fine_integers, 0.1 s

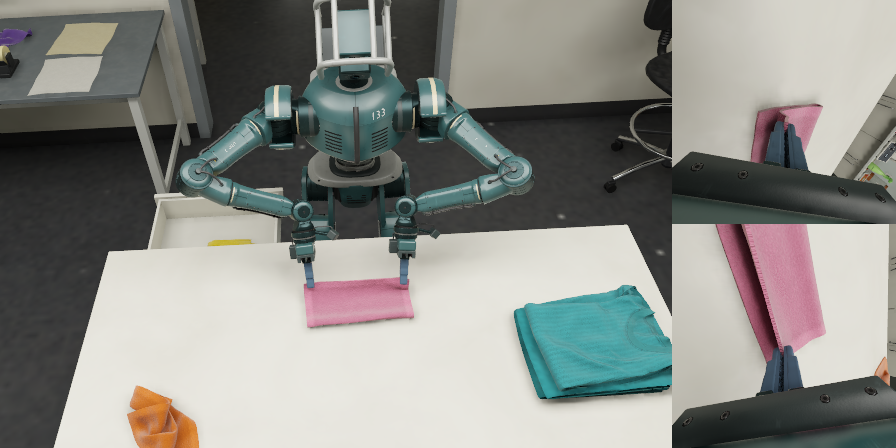R 404 -148 845, 58 8 -81, 81 0 58, 3. L 405 113 843, 59 -8 -80, 81 0 59, 3. Base. Camera 1593 -52 2281, -70 -1 -71, 3 100 -4
40363,-14756,84541,18702,19130,6832,255,40482,11348,84293,18501,18062,5220,261,0,0,0

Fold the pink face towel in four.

39813,-14859,83546,18519,18976,7039,0,39913,11288,83505,18321,17898,5447,34,-20,-1,0
